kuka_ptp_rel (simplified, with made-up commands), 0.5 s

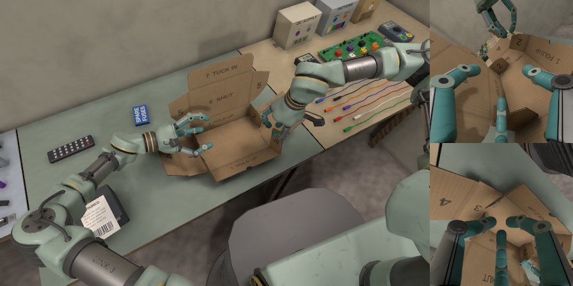R joints 103 36 -97 120 -119 95 130, 452 -117 119, 18 8 -98, -27 96 3, 18, tips 0 -18 144, 15 9 144, -13 8 143. L joints 81 50 -104 90 -16 54 134, 514 92 117, 2 -98 -18, -97 3 -24, 76, tips 0 46 146, 40 -23 147, -39 -22 147. Torso joints 260. Base. Camera 93 215 763, 49 -18 -85, -34 -94 1

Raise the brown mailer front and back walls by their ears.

R: PTP_REL {A1 0.08, A2 2.19, A3 1.02, A4 4.77, A5 -2.83, A6 1.50, A7 8.41}
R: GRIP(32.0)
R: SET_thumb({thumb_x 0.0, thumb_y -1.0, thumb_z 0.7})
R: SET_middle({middle_x -1.6, middle_y 0.6, middle_z 0.4})
L: PTP_REL {A1 -0.02, A2 -0.05, A3 0.00, A4 -0.11, A5 -0.01, A6 0.07, A7 -0.02}
L: GRIP(89.8)
L: SET_middle({middle_x -1.1, middle_y 0.0, middle_z 0.0})
